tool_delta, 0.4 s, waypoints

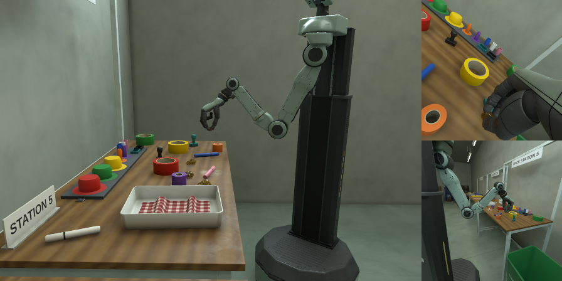R 0 290 1645, 0 100 -1, -100 0 -8, 6, tips 20 45 148, 30 70 150, 8 70 150, -14 50 72. Base. Camera 1246, 0 22 98, 100 -1 0

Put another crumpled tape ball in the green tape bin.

R359492550500499495494t500503499i500498500m500498499r500500500 B500500500
